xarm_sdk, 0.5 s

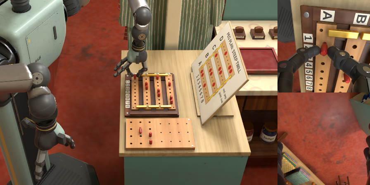R 421 -382 282, 0 0 -100, 0 100 0, 126, tips 0 -75 145, 23 74 147, 0 74 147, -23 74 147. L 338 355 44, -7 -6 -100, 89 45 -9, 9, tips 0 14 145, 23 -93 137, 0 -13 146, -23 -94 137. Base. Camera 1007 -999 1300, -32 67 -67, 90 44 1
right.set_servo_cartesian([420.9, -381.7, 281.9, 179.9, -0.3, -180.0])
right.set_gripper_position(850)
right.move_thumb(0.0, -75.4, 145.1)
right.move_index(23.0, 73.7, 146.7)
right.move_middle(0.0, 73.7, 146.7)
right.move_ring(-23.0, 73.7, 146.7)
left.set_servo_cartesian([337.9, 354.9, 43.6, -175.1, 1.2, 117.1])
left.set_gripper_position(63)
left.move_thumb(0.0, 14.2, 144.8)
left.move_index(23.0, -92.6, 136.7)
left.move_middle(0.0, -12.9, 146.3)
left.move_ring(-23.0, -93.7, 136.7)
base.move(0.0, 0.0, 0.0)

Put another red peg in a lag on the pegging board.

right.set_servo_cartesian([420.9, -381.5, 282.0, 179.9, -0.2, -179.9])
right.move_thumb(0.0, -75.3, 145.1)
right.move_index(23.0, 73.6, 146.8)
right.move_middle(0.0, 73.6, 146.8)
right.move_ring(-23.0, 73.6, 146.8)
left.set_servo_cartesian([338.3, 355.0, 34.5, -174.3, 1.7, 117.2])
left.set_gripper_position(65)
left.move_thumb(0.0, 15.2, 144.8)
left.move_middle(0.0, -14.0, 146.3)
left.move_ring(-23.0, -92.9, 136.5)
